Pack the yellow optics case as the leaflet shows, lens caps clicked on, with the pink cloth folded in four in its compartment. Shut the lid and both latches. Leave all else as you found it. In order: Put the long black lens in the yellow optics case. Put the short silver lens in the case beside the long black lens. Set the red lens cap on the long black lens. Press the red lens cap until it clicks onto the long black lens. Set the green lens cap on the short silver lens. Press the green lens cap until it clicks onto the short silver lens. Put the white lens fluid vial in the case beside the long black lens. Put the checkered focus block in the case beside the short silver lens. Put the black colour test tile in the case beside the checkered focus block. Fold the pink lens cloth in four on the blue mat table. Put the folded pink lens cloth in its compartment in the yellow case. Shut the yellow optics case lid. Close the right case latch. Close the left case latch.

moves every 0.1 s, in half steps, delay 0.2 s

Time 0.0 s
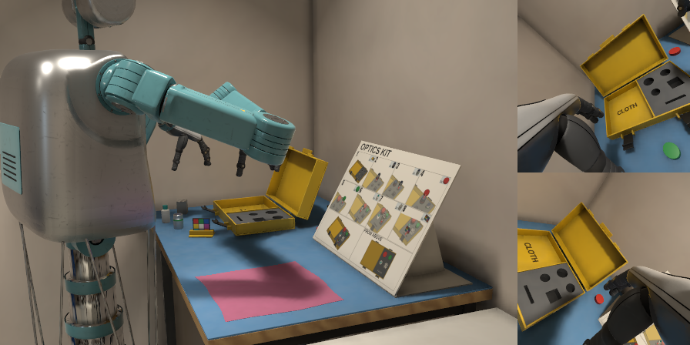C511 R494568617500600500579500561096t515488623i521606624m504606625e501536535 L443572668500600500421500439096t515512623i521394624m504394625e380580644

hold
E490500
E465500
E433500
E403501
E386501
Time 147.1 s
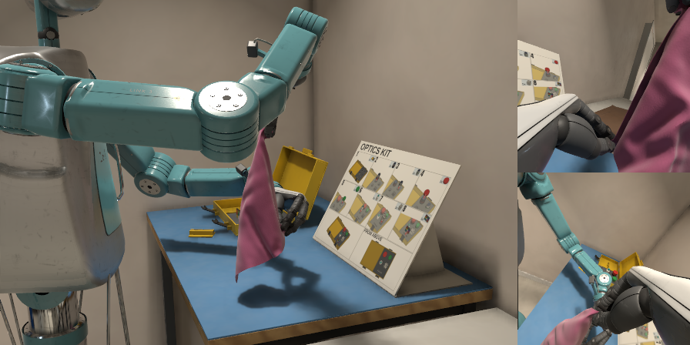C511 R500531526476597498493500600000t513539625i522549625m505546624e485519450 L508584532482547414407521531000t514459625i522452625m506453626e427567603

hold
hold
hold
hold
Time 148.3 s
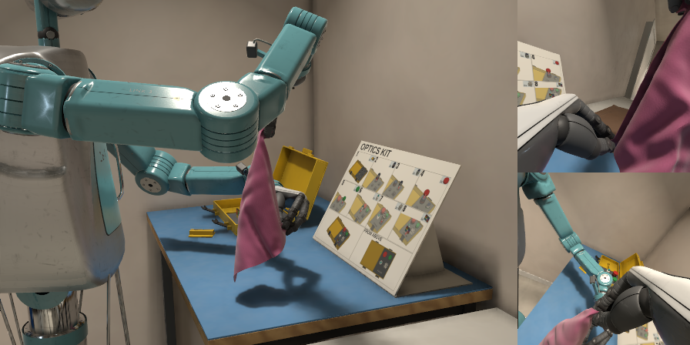C511 R500531526476597498492500600000t513539625i522549625m505546624e485519450 L509583532482548414407521531000t514459625i522452625m506453626e428566605

R491502496501488496500 L516486527512496501500
R488502497501486496500 L518482534513494502500
R486504496502484497500 L518478538515492503500
R486506496503482495500 L516472544518492502500
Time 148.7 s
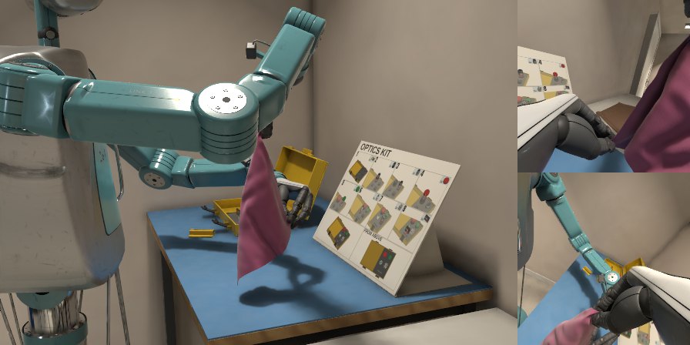C511 R499531526479598498484499599000t513539625i522549625m505546624e485519450 L512581537484554417406518530000t514459625i522452625m506453626e430562608

R486508496503480492500 L512468551521492502500
R484510495503480492500 L507462555521492502500
R482514495503478495500 L500456558521492502500
R480516494503478495500 L492452559523492501500
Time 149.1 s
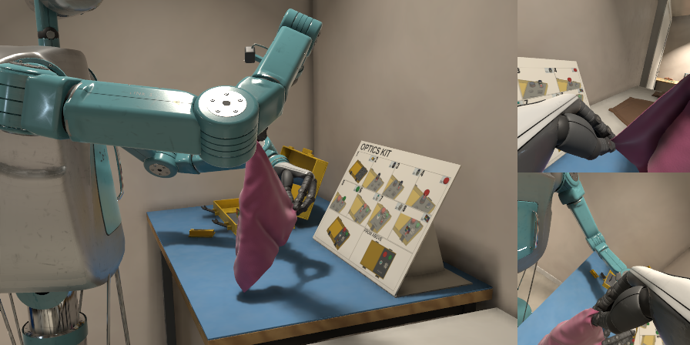C511 R496532525483599497471498596000t513539625i522549625m505546624e484520450 L516576547488564424404513526000t514459625i522452625m506453626e432556616

R480520494503478492500 L483450558523490501500
R483524493503478492500 L472450553522490503500
R483526493502478494500 L464452548522492503500
R483526493502478494500 L458456542521492502500
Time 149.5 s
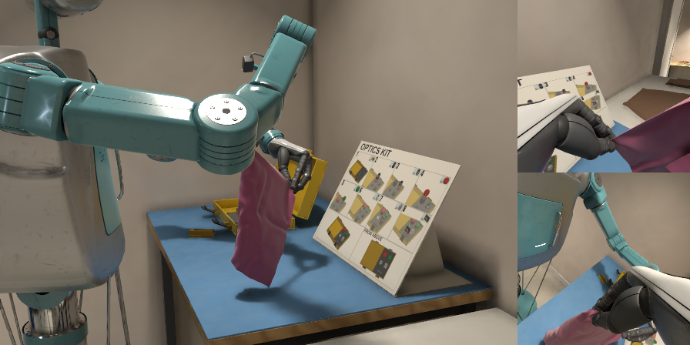C511 R492536523489599497456498590000t513540625i522549625m505546624e484523449 L514566560493576435403508521000t514459625i522452625m506453626e430547625

R483528493503480495500 L454462534519492503500
R484528495503482495500 L452468526518492502500
R487528494503484495500e497510491 L452474519518494502500
R489526495501486496500 L455480513515494503500
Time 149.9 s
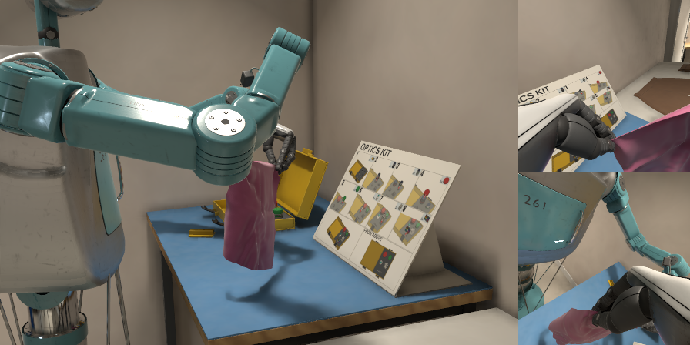C511 R488542522494600498442498582000t513540625i522549625m505546624e483527448 L506557570495585448401504515000t514459625i522452625m506453626e424539634

R491522496501486496500 L461484508513496502500
R491520496502488497500 L466488504511496502500
R492518497501492498500 L472492503509496501500
R495516497501494498500 L476496503506498502500
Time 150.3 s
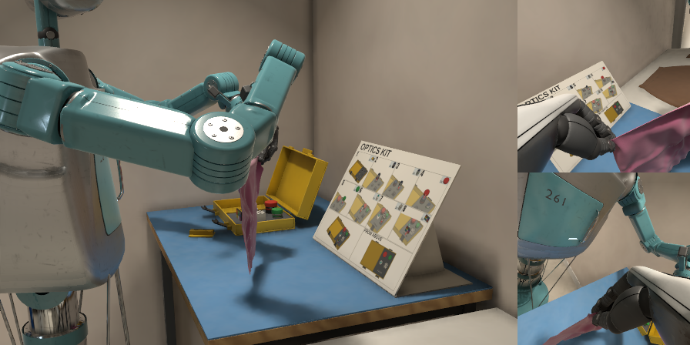C511 R486547521498600499433499575000t513540625i522549625m505546624e482530447 L496552573497590458401501511000t514459625i522452625m506453626e419534639

R497512498501494498500 L482498502504498501500
hold
R498502499 L497500501
hold
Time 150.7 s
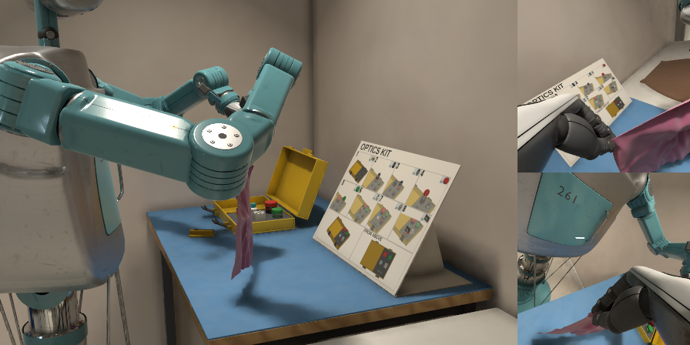C511 R485550521500600500429499571000t513540625i522549625m505546624e481532446 L491551574497593462400500509000t514459625i522452625m506453626e417532641

hold
hold
hold
hold
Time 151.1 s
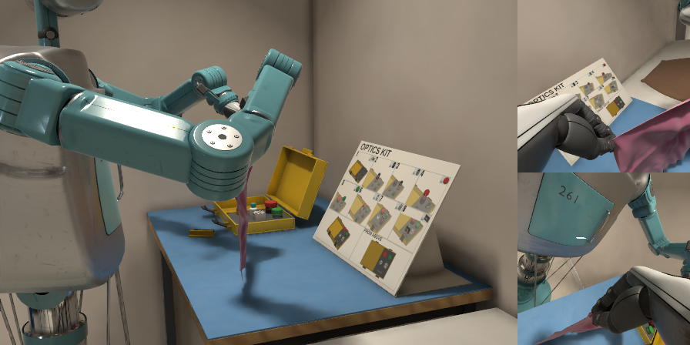C511 R485551521500600500429499571000t513540625i522549625m505546624e481532446 L490551574497593462400500508000t514459625i522452625m506453626e417532641

hold
hold
hold
hold
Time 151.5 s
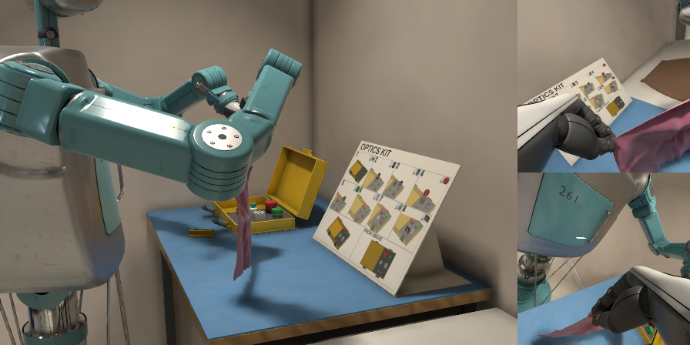C511 R485551521500600500429499571000t513540625i522549625m505546624e481532446 L490551574497593462400500508000t514459625i522452625m506453626e417532641

hold
hold
hold
hold
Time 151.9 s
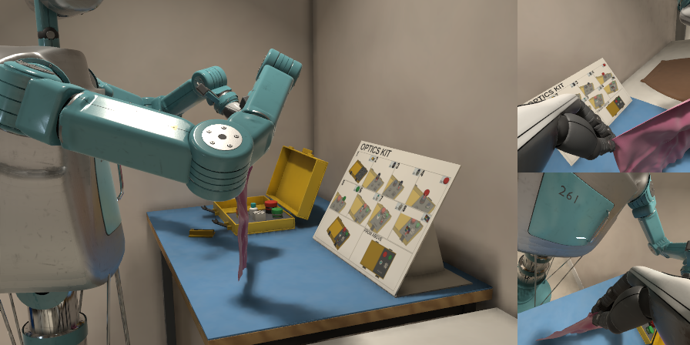C511 R485551521500600500429499571000t513540625i522549625m505546624e481532446 L490551574497593462400500508000t514459625i522452625m506453626e417532641

hold
hold
hold
hold
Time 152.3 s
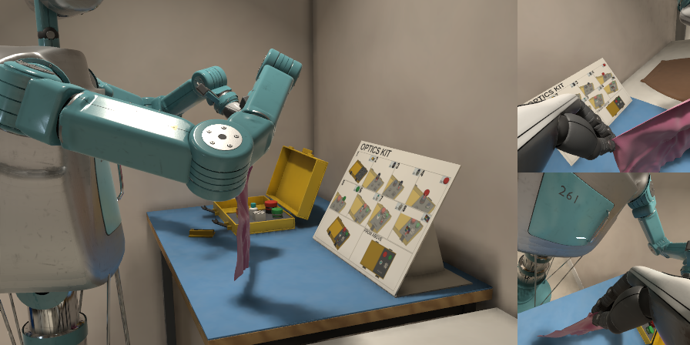C511 R485551521500600500429499571000t513540625i522549625m505546624e481532446 L490551574497593462400500508000t514459625i522452625m506453626e417532641

hold
hold
hold
hold
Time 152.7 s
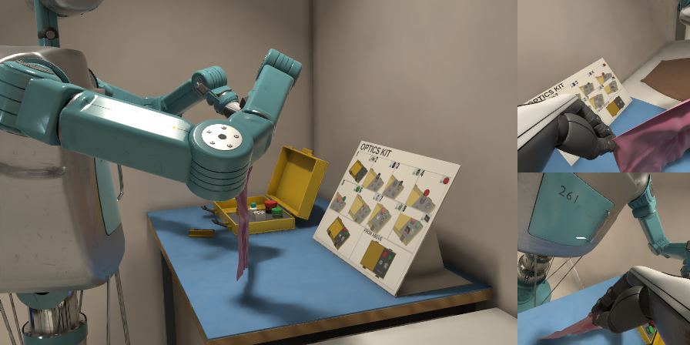C511 R485551521500600500429499571000t513540625i522549625m505546624e481532446 L490551574497593462400500508000t514459625i522452625m506453626e417532641

hold
hold
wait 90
R503516499 L506514499
R507532500 L513528499
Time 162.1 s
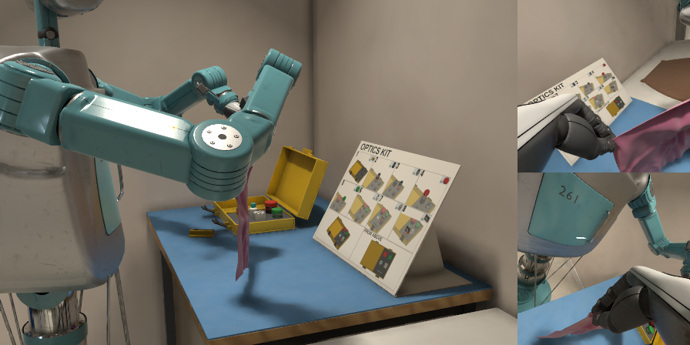C511 R485551521500600500429499571000t513540625i522549625m505546624e481532446 L490551574497593462400500508000t514459625i522452625m506453626e417532641

R514544500 L521536497e507510493
R520548499 L527540499
R527550496 L531540497
R534546496 L535540497
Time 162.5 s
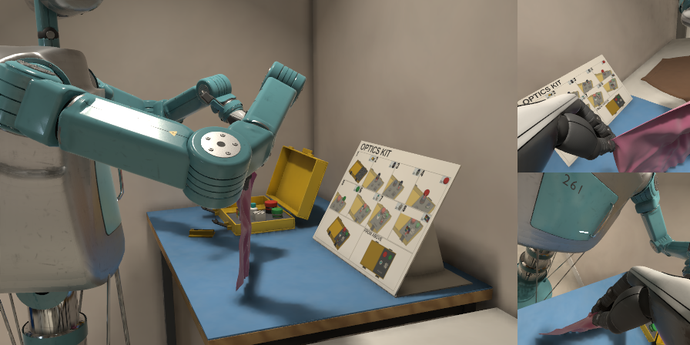C511 R487558521499600500429499571000t513540625i522549625m505546624e480535446 L494557573497593462400500508000t514459625i522452625m506453626e417534640

R538542497 L538538497504500501500
R540540498 L538538497507500500500
R541540496498502499500 L539538495506500499500
R542542494 L541538496506500499500
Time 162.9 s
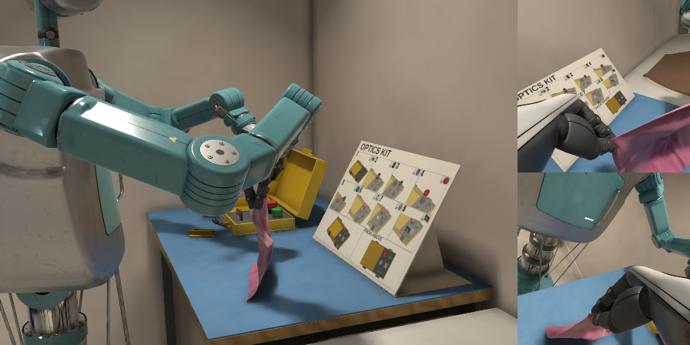C511 R494568520499600500429499571000t513540625i522549625m505546624e479538447 L501566572496593464400499509000t514459625i522452625m506453626e421538636

R544542495501502498500 L541538496506500499500
R544542495501504498500 L541536496506500499500
R543540497 L541538496506500499500
R544540495498502499500 L541538496506500499500
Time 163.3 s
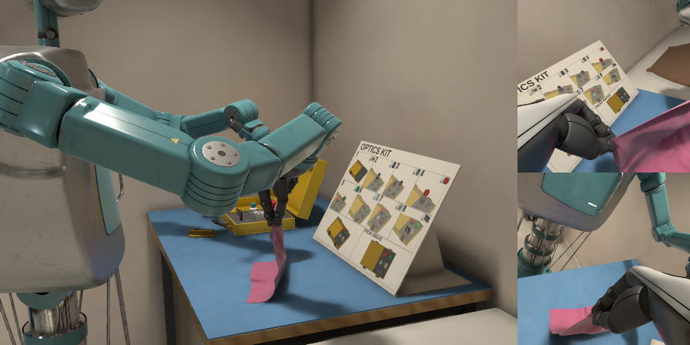C511 R504577519499600500430499572000t513540625i522549625m505546624e479539450 L510575572497595468400499509000t514459625i522452625m506453626e427542631

R544540495 L541538496507498497500
R544540495500502500500 L541536496507498497500
R544542495 L541536496506500499500
R543540497499502497500 L538536497506500499500
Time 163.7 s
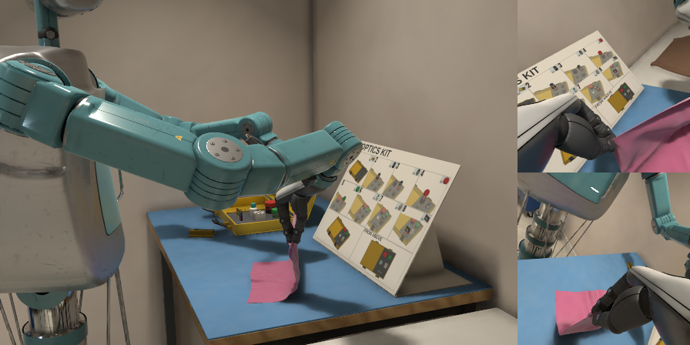C511 R513586518499600500431499573000t513540625i522549625m505546624e480538457 L519583571497596472400500509000t514459625i522452625m506453626e433545625

R538534497499504497500 L533532498
R531528497 L527524499503500499500
R518516498 L516514498503500499500
R506506499
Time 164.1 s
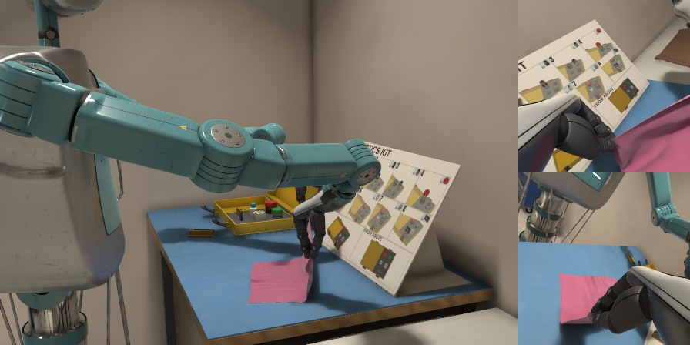C511 R521594518499600501433499574000t513540625i522549625m505546624e480534468 L527590570497597475400500509000t514459625i522452625m506453626e438546618

L500500500
L500500500
hold
hold
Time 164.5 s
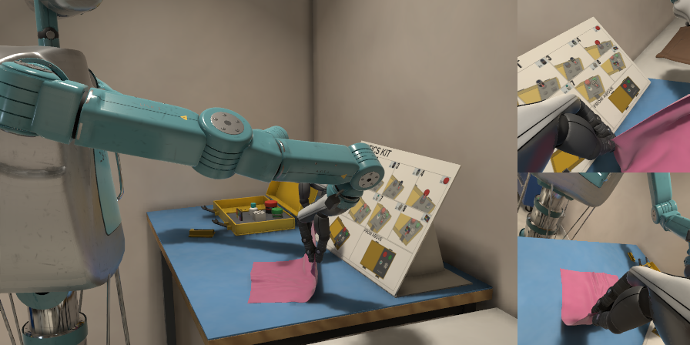C511 R523595518500600500433500574000t513540625i522549625m505546624e480530476 L528591570498597476400500509000t514459625i522452625m506453626e440547616

hold
R490506501498498499500 L484506502499500497500
R476512501499496497500 L467512502500500493500
R460518502499492494500 L452518504499500490500
R449520505500490493500 L445522504498500489500
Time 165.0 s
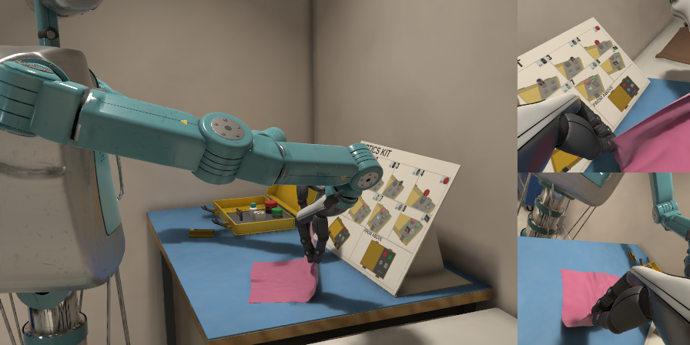C511 R522596518501600500432501573000t513540625i522549625m505546624e480532474 L526593570499597476400501509000t514459625i522452625m506453626e439547617

R446524505500490493500e486540441 L441530506501498488500
R447526504500490493500 L443532503502498487500
R450528503499490494500 L447534501505496489500e446518520
R455530504499492494500 L451536501507494490500
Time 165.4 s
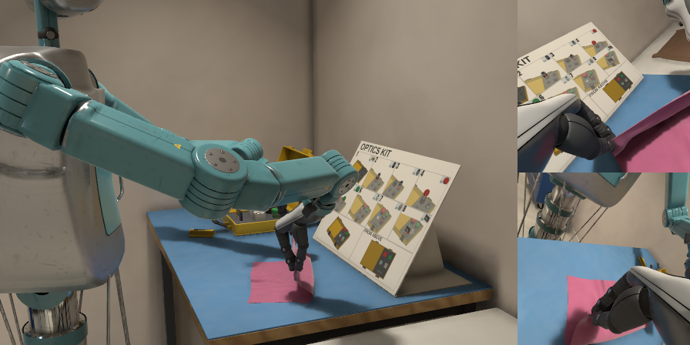C511 R511600519506600499427505568000t513540625i522549625m505546624e478542459 L515598571508597476401510508000t514459625i522452625m506453626e427552624

R459532504500492493500 L456538502508494488500
R460534502498490492500 L457540500509494489500
R467530502 L463536502507494493500
R474526502499496497500 L472530503
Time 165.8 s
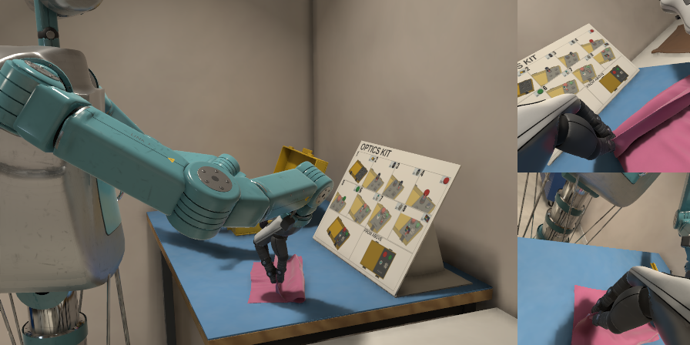C511 R502607519512599499423510564000t513540625i522549625m505546624e474548453 L505606572517597482402518505000t514459625i522452625m506453626e416557626

R480524501500498500500 L479528503
R484520502 L483526501
R490514501t504521491i498487494m500498498 L490518501t503479491i498511495m498505496
Rt503504497i500505501m499509501 Lt502496497i500497499m498494499
